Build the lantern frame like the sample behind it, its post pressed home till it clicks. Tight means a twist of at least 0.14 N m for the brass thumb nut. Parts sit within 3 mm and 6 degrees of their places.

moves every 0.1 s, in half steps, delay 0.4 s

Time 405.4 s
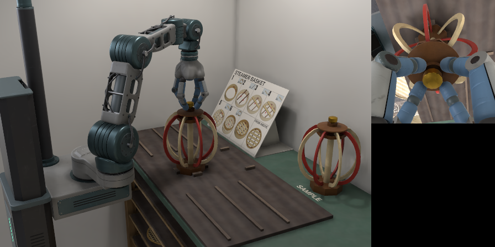C520 R507621629500600499594500465036t500473657i528500658m500528657r473500658e464564572

R500504502500390502500
R500504502500390502500
R500502500500390502500
R500502500500390502500
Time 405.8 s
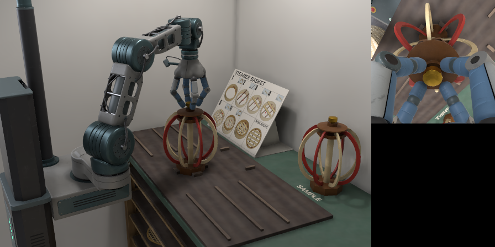C520 R507621629500600499590500544036t500473657i528500658m500528657r473500658e466566572

R500502500500390502500
R500502500500390502500
R500500500500390502500e515498508
R500500500500390502500
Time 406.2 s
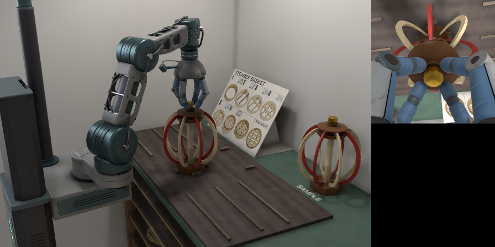C520 R507621629500600499539501592036t500473657i528500658m500528657r473500658e469565572

R498500500500390502500
R500500500500392500500
R502502500500392500500e509502506
R500500500500414502500
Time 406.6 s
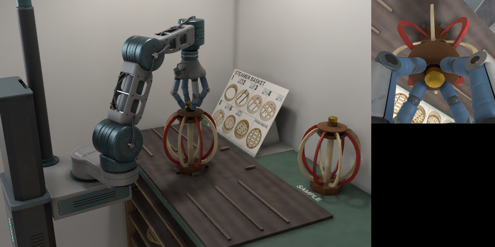C520 R507621629500600499459501591036t500473657i528500658m500528657r473500658e473565574

R498500500500458502500
R500500502500490500500
hold
Rt500504500i495500500m500495500r506500499
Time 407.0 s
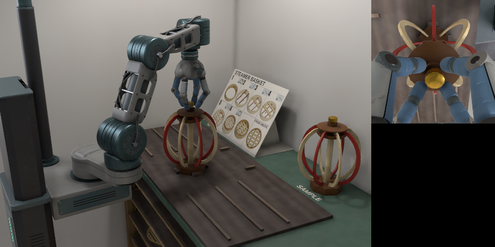C520 R507621629500600499403500525036t500473657i528500658m500528657r473500658e476565576

hold
Rt500504500i495500500m500495500r506500500
Rt500504500i495500500m500495500r505500500
Rt500504500i495500500m500499500r505500500
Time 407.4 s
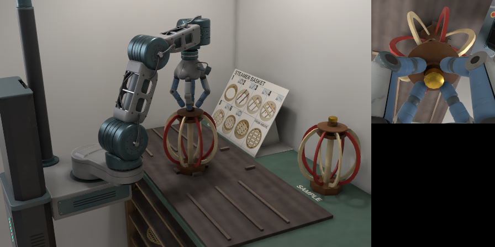C520 R507621629500600500401500514036t500473657i528500658m500528657r473500658e476565576

Rt500504501i499500500r499500500
Rt500501500i497500499m500496499r503500499
Rt500503498i492500496m500491496r508500496
Rt500506496i487500494m500486494r513500494
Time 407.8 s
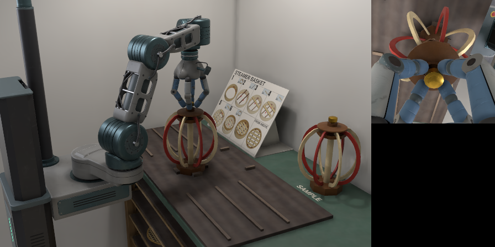C520 R507621629500600500401500515025t500478657i522500658m500523658r479500658e476565576

Rt500507496i486500493m500486493r514500493
Ri487500494m500487494r513500494
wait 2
R500500500500546500500
R500500500500590498500
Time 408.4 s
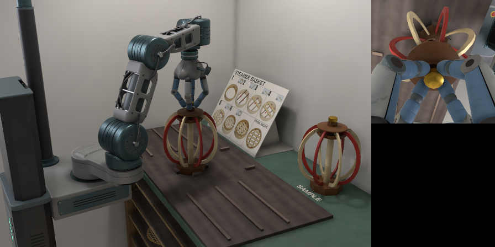C520 R507621629500600499401500515022t500480657i521500657m500522657r480500657e476565576

R500498498500610498500
R500500500500610500500
R502500500500610500500
R500498500499610498500
R500500500499610498500
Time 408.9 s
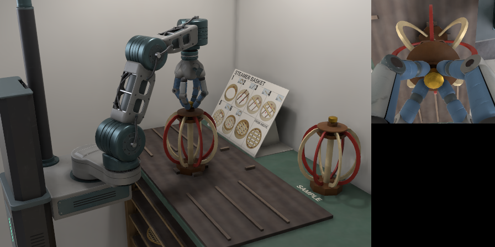C520 R507621629500600500416500554022t500480657i521500657m500522657r480500657e475565575

R500500500500610498500
R500500500500610498500
R500500500500610500500
R501500502500610500500e481500502
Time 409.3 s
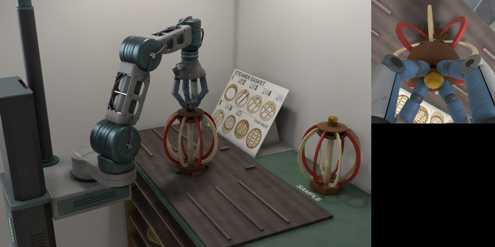C520 R507621629500600499482501598022t500480657i521500657m500521657r480500657e471565573

R501500502500610498500
R498498501500604498500
R502498500500598498500
R502500500500600500500
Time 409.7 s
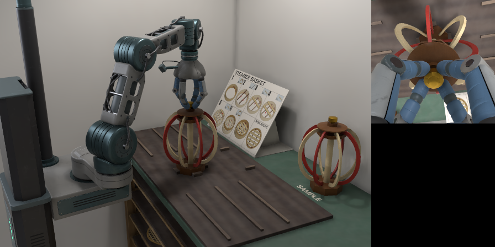C520 R507622629499600499568501574022t500480657i521500657m500521657r480500657e466565572

R500500500500606500500
R500500500500610500500e500496516
R500500500499610498500
R500500500499610498500
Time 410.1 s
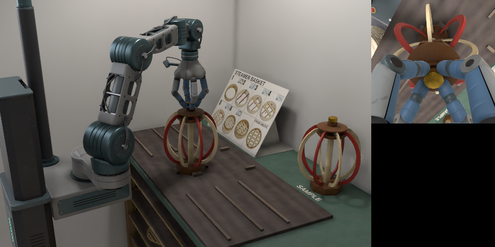C520 R507621629500600500599500516022t500480657i521500657m500521657r480500657e464565573

R498500500499610498500
R498500500500610500500
R500500500500610500500
R500500500498610500500
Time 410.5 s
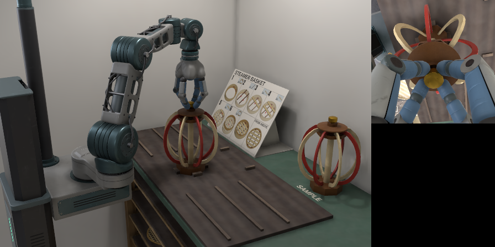C520 R507621629500600500580500439022t500480657i521500657m500521657r480500657e464565576

R500500500498608500500
R500500500498578500500
R498500500498534500500
hold
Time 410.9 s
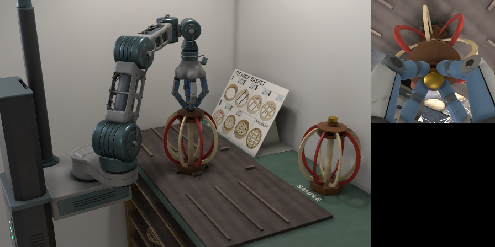C520 R507621629499600500510500400022t500480657i521500657m500521657r480500657e465566579

hold
R500500500500538498500e497500497
R500500498500580498500e497500497
R500500498500596500500e500500500
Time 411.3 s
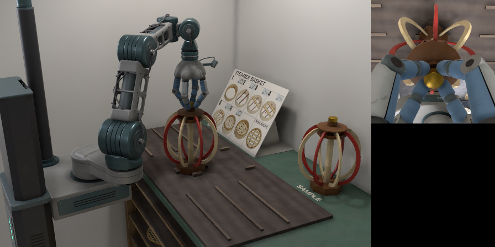C520 R507622629500600500465499406022t500480657i521500657m500521657r480500657e467565583

R500500500500598500500e501498502
R500500500500598500500
R500500500500590500500e504498507
R500500502498556500500
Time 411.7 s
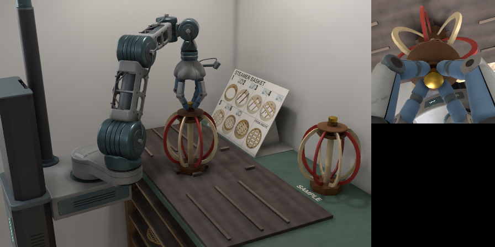C520 R507622629500600500433500425022t500480657i521500657m500521657r480500657e467565582

R500500500498522500500
R500500500
hold
Rt500505498i490500496m499491497r510500496
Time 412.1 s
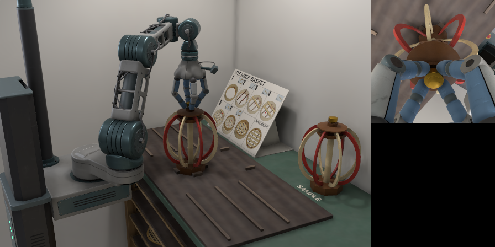C520 R507622629500600500402500483022t500480657i521500657m500521657r480500657e468565584

Rt500502500i497500499m500497499r503500499
Rt500499500i501500500m500501500r499500500
Rt500497500i503500500m500503500r497500500
Rt500495499i505500499m500505499r495500499
Rr496500500
Rt500497500m500502500r496500500
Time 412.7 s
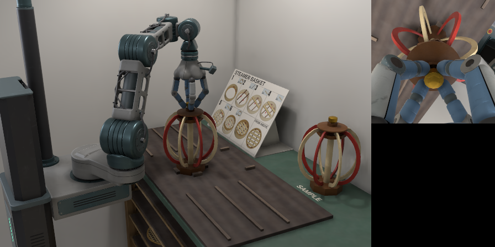C520 R507622629500600499401500487024t500479657i522500658m500523658r479500658e468565584

Rt500498501i502500500m500501500
R500500500500492500500t500498501
R500500500500454500500
R500500500500414500500
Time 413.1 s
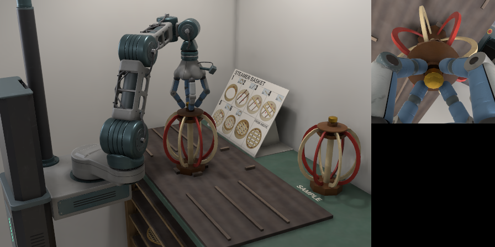C520 R507622629500600499401500487033t500475656i526500657m500527657r474500657e468565584

R500498498502394500500
R500498500502390500500
R500498500502390500500
R500498500500390502500
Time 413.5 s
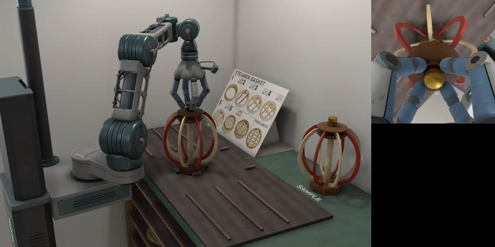C520 R507622629500600499406500465035t500473657i527500657m500527657r473500657e467565583

R500498500500390502500
R502498500502390500500
R500498498502390500500
R500498498501390502500
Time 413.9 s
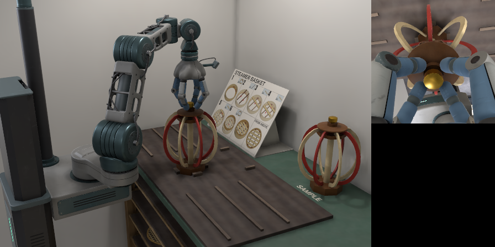C520 R507622629500600499462499408035t500473657i527500657m500527657r473500657e465565579

R502498500501390502500
R502496500502390500500
R500496500502392500500e508490481
R502498500500392502500
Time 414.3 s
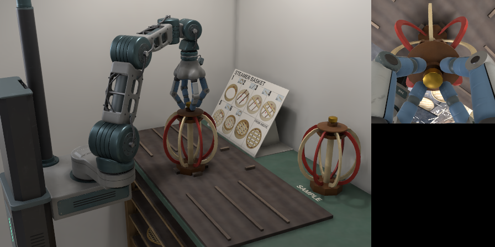C520 R507622629500600499542499409035t500473657i527500657m500527657r473500657e464565576

R502498500500390502500
R500498500500390500500e502494499
R498500500500390500500
R500502502500390500500
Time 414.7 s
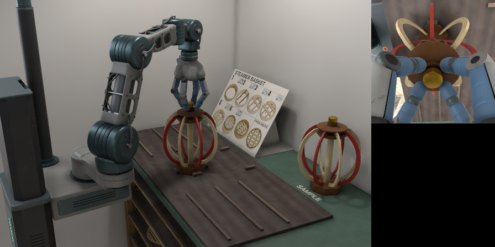C520 R507622629500600499595500468035t500473657i527500657m500527657r473500657e464564572

R500500500500390500500
R500498498500390500500e503492497
R500500500500390500500
R500502502500390500500
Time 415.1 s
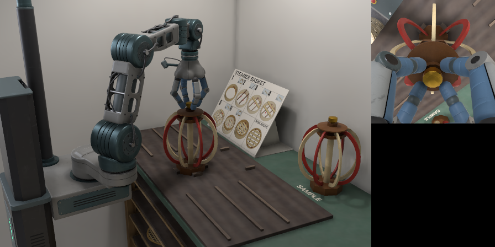C520 R507622629500600500583501556035t500473657i527500657m500527657r473500657e465562571

R498500500500390500500
R500498500500390500500
R501500502500388500500
R500500500500388500500
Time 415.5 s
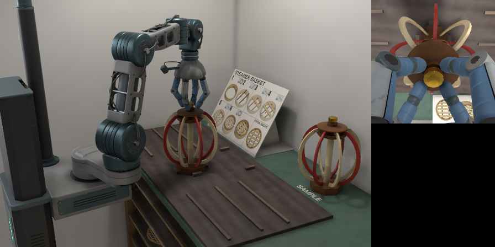C520 R507622629500600500526500597035t500473657i527500657m500527657r473500657e465561571

R498500500500390500500
R500500500500390500500
R500500500500390500500
R500500500500396500500
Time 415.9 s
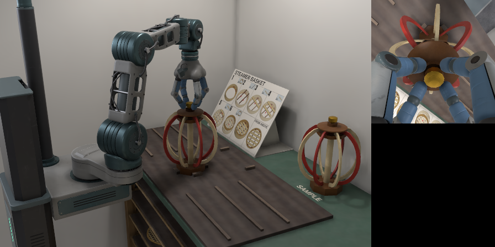C520 R507622629500600500438500579035t500473657i527500657m500527657r473500657e466561571

R500500500500434500500
hold
hold
R500500500500500500500t500504500i496500500m500496500r505500500
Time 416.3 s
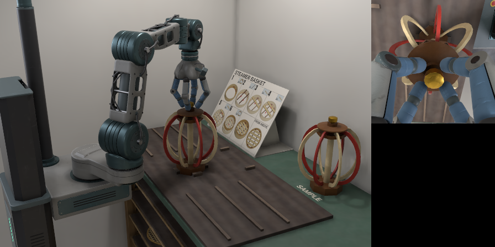C520 R507622629500600500401500511035t500473657i527500657m500527657r473500657e466560571

hold
R500500500t500505500i496500500m500496500r505500500
Rt500505500i496500500m500496500r505500500
Rt500504500i496500500m500501500r505500500
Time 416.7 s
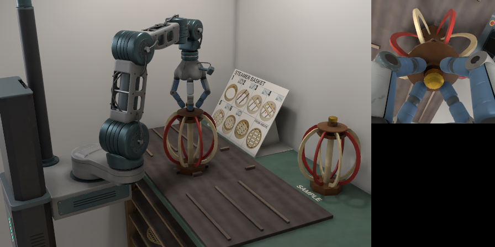C520 R507622629500600500400500501035t500473657i527500657m500527657r473500657e466560571

Rt500505500i496500500r500500499
Rt500502499i496500499m500495498r505500498
Rt500504497i492500496m500490496r510500495
Rt500507496i488500494m500486495r515500494
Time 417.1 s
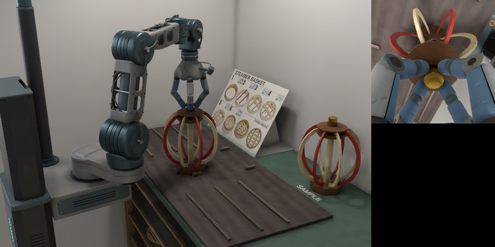C520 R507622629500600500400500500026t500479658i522500658m500524658r478500658e466560571

Rm500488495
Rt500505498i491500496m500491497r511500495
Rt500504498i493500496m500493497r509500496
hold
R500498500500508500500
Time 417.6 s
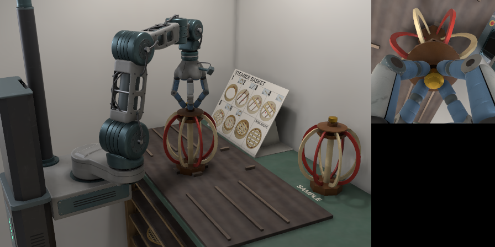C520 R507622629500600500400500500023t500480657i521500657m500522657r479500657e466560571

R500498500498546500500
R500500500498586500500
R500500500500606498500
R500498500500610498500t500505498i490499496m500491496r511499495
R500500500500612500500t500506497i489499495m500490495r512499494
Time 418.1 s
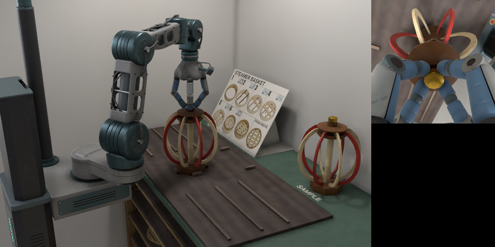C520 R507622629500600500400500507023t500480657i522500657m500523657r479500658e466560571

R500500500500612500500m500489495r512499494
R500498500500610500500i489499495r512499494
R500498500498610500500i489499495r512499494
R500498500498612500500i489499495m500490496r512499494
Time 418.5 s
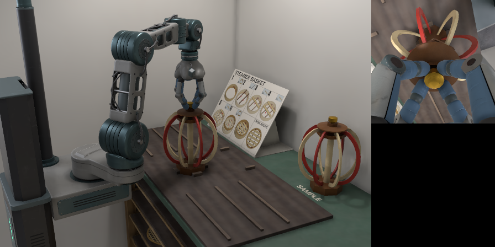C520 R507622629500600499433500574023t500480657i521500657m500522657r479500657e465561571

R500500500500612498500
R500500500500610498500
R500498500500610500500i489499495r512499495
R500500502500610500500i489499495r512499495
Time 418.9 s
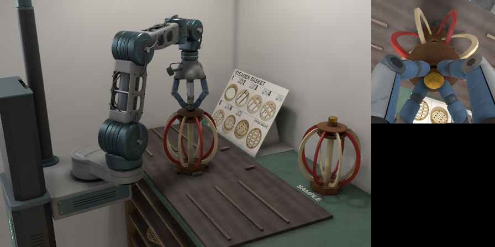C520 R507622629500600499519501598023t500480656i521500657m500522657r480500657e466561571

R500500500500610500500i489499495r512499495
R500500500500612500500i489498495r512498494
R502500500500612500500i489498495r512498494
R502500500500610498500i489498495r512498494
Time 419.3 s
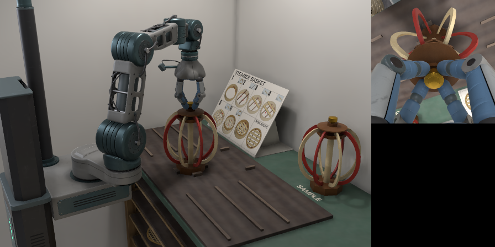C520 R507622629500600499579501562023t500480656i521500657m500522657r479500657e465561571

R500500500500610498500i489498495r512498494
R500500500500612498500i489498495r512498494e493512504
R500500500500612500500i489498495r512498494
R502500499500610500500i489498495r512498494
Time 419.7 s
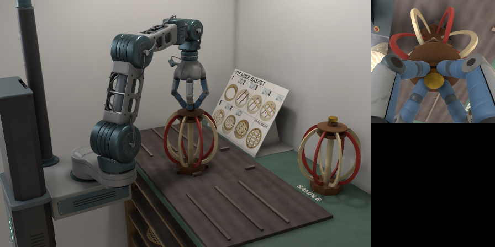C520 R507622629500600499599500484023t500480656i521500657m500522657r480500657e465563572

R500500500500610498500i489498495r512498494
R500500500500610498500i489498495r512498494
R500500500499610498500i489498495r512498494
R500500502498610500500i489498495r512498495
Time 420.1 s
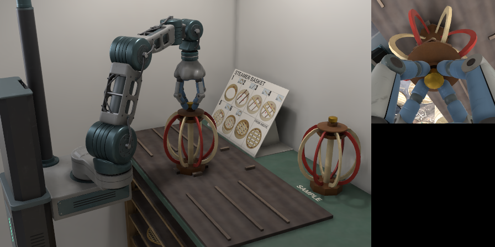C520 R507622629499600499556500417023t500480656i521500657m500522657r479500657e464565574

R500500502498610500500i489498495r512498495e507500514
R498500500499610498500i489498495r512498494
R499500498499608498500i489498495r513498494
R500500500500610500500i489498495r513498494
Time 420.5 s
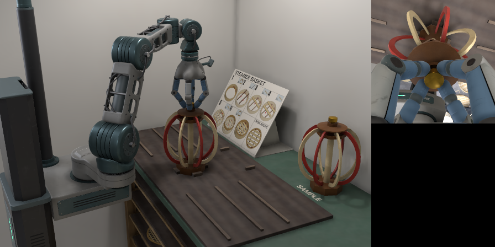C520 R507622629500600500477500403023t500480656i521500657m500522657r479500657e464566577

R500500500500602500500i489498495r512498494
R500500500498564500500i489498495r512497494e505498505
R500500500498524500500i489497495r513497494
Rt500505498i490498496m500492497r511498495
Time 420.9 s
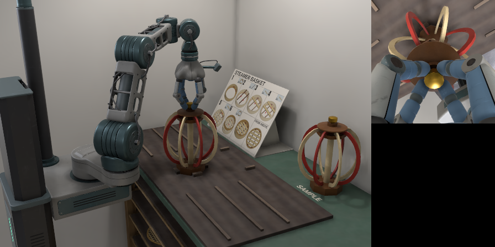C520 R507622629500600500409500459023t500480656i521500657m500522657r479500657e466566582

Rt500504499i492498497m500494498r509498496
Rt500503499i494498497m500495498r507498497
Rt500501499i498499499m500498499r502499499
Rt500499500i501500500m500501500r499500500
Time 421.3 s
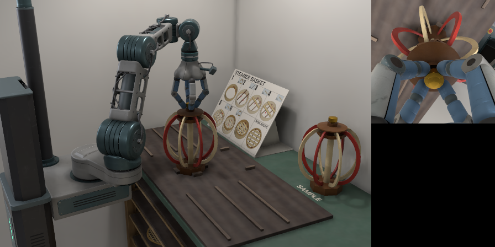C520 R507622629500600500401500487023t500480656i521500657m500522657r480500657e467566583

Rt500497500i503500500m500503500r497500500
Rt500496500i504500500m500504500r496500500
hold
Rt500497500m500501500r497500500
Rt500497500r498500500
R498500500500492500500i501500500r498500500
R498500500500454500500t500498501m500501500
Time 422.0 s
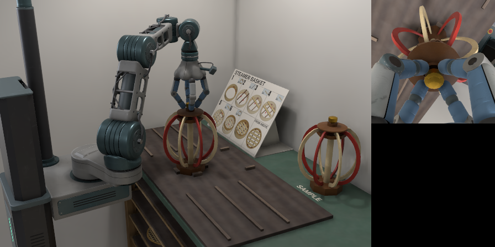C520 R507622629500600500401500487029t500477657i524500657m500526657r476500657e467566583

R500500500500414500500
R500498500500394500500
R500498500502390500500i501500500
R500498500501390502500
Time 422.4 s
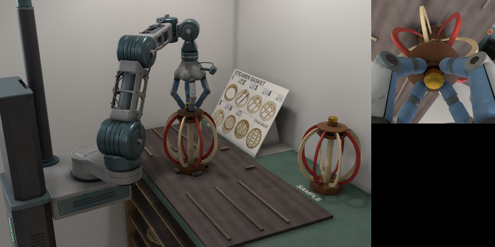C520 R507622629500600499401500485034t500474657i526500657m500527657r473500658e467566583

R500498498501390502500
R502500500502390500500
R500498500502390500500
R500496500502390500500
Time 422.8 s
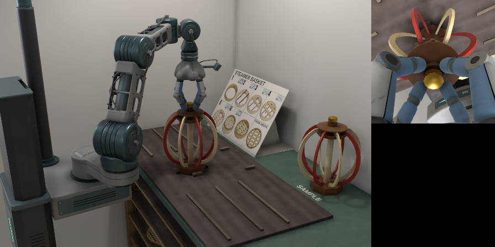C520 R507622629500600499443500418036t500472658i527500657m500528657r473500658e465565579

R502498500500390500500
R500498500500390500500
R500498500501390502500
R502498499501392502500
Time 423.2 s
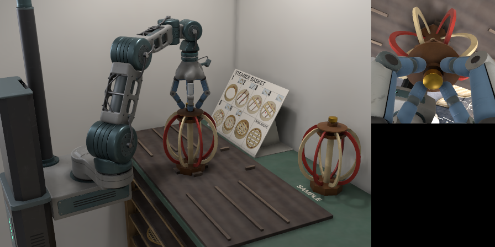C520 R507622629500600499512499401036t500472658i528500657m500528657r473500658e463566576

R500496498501392502500
R502496500502390500500
R502498500500390500500e506488493
R500502500500390500500
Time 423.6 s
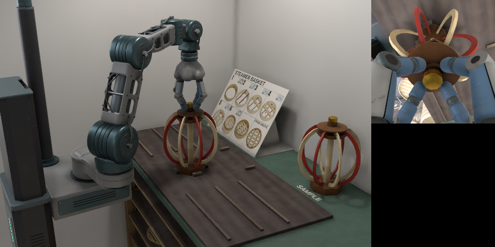C520 R507623629500600499586500450036t500472658i528500657m500528657r473500658e464564573

R500502502500390502500
R498500500500390502500e504494499
R500498500500390500500
R500500502500390500500
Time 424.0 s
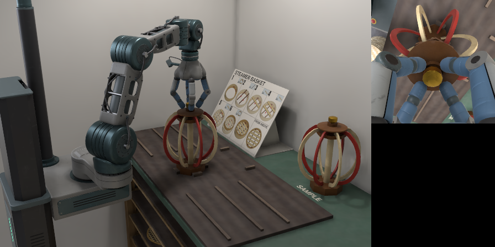C520 R507622629500600500596500529036t500472658i528500657m500528657r473500658e465563571

R500500500500390500500e500496498
R500500500500390500500
R501500502500390500500
R500500500500390500500
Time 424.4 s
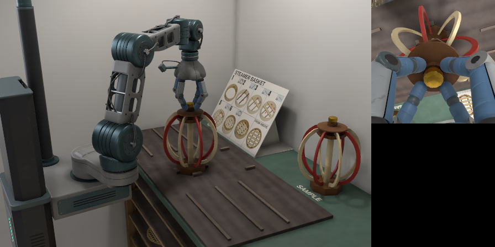C520 R507622629499600500554501584036t500472658i528500657m500528657r473500658e465562571

R499498498500390500500
R500500500500388500500
R500500502500388500500
R500500502500390500500
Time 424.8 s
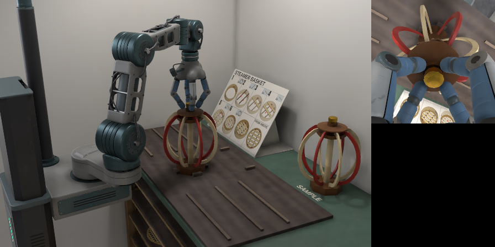C520 R507622629499600500475500597036t500472658i528500657m500528657r473500658e466561571

R500500500500396500500
R500500500500434500500
R498500500500476500500
hold
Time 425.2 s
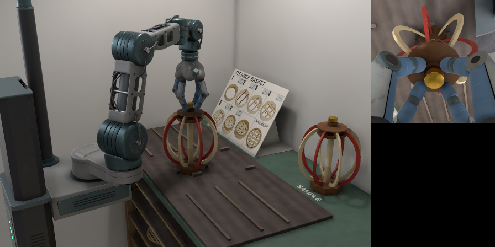C520 R507622629500600499412500548036t500472658i528500657m500528657r473500658e466561571

Rt500506500i496500500m500495500r505500500
hold
Rt500506500i496500500m500495500r505500500
Rt500506500i496500500m500495500r505500500
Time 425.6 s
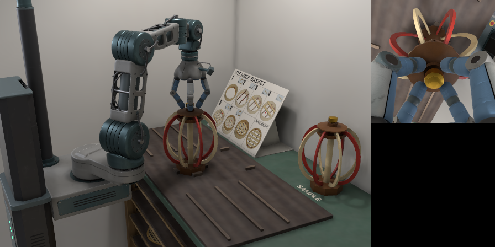C520 R507622629500600499400500500036t500472658i528500657m500528657r473500658e466560571

Rt500501500i496500501m500500499r505500500
Rt500500499i496500500m500500499r500500499
Rt500505497i496500498m500494497r505500497
Rt500509496i492500495m500489496r510500495
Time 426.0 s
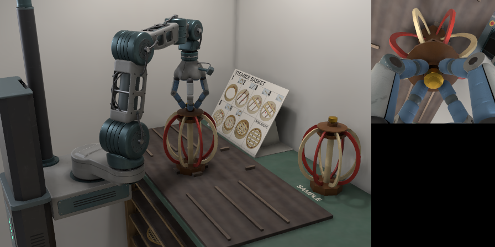C520 R507622629500600499400500500026t500478658i524500657m500524658r477500658e466560571

Rt500508497i493500496
hold
Ri493500497
hold
